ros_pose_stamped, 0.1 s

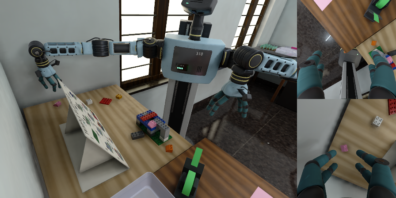R 295 -741 137, -15 4 -99, 24 97 0, 45, tips 19 -31 131, 19 31 131, -19 30 131, -19 -31 131. L 432 150 252, -1 0 -100, 19 -98 0, 112, tips 19 66 131, 19 -66 131, -19 -66 131, -19 66 131. Base. Camera 1031 -84 624, -84 -12 -53, -19 98 8
right_pose: {position: {x: 0.2952, y: -0.7405, z: 0.1374}, orientation: {x: -0.119, y: -0.990, z: -0.010, w: 0.078}}
right_gripper: {position: 0.0454}
right_thumb: {thumb_x: 0.0188, thumb_y: -0.0309, thumb_z: 0.1312}
right_index: {index_x: 0.0186, index_y: 0.0307, index_z: 0.1311}
right_middle: {middle_x: -0.0186, middle_y: 0.0304, middle_z: 0.1309}
right_ring: {ring_x: -0.0186, ring_y: -0.0309, ring_z: 0.1315}
left_pose: {position: {x: 0.4316, y: 0.1497, z: 0.2515}, orientation: {x: -0.995, y: -0.096, z: 0.002, w: 0.001}}
left_gripper: {position: 0.1117}
left_thumb: {thumb_x: 0.0185, thumb_y: 0.0661, thumb_z: 0.1310}
left_index: {index_x: 0.0186, index_y: -0.0661, index_z: 0.1310}
left_middle: {middle_x: -0.0186, middle_y: -0.0661, middle_z: 0.1310}
left_ring: {ring_x: -0.0186, ring_y: 0.0661, ring_z: 0.1310}
base: {forward: 0.0000, left: 0.0000, turn_left: 0.000}

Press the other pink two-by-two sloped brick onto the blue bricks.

right_pose: {position: {x: 0.3045, y: -0.7485, z: 0.1221}, orientation: {x: -0.303, y: -0.953, z: -0.002, w: 0.014}}
right_gripper: {position: 0.0451}
right_index: {index_x: 0.0186, index_y: 0.0306, index_z: 0.1312}
right_ring: {ring_x: -0.0186, ring_y: -0.0308, ring_z: 0.1315}
left_pose: {position: {x: 0.4315, y: 0.1495, z: 0.2516}, orientation: {x: -0.995, y: -0.096, z: 0.003, w: 0.001}}
base: {forward: 0.0001, left: 0.0001, turn_left: 0.000}
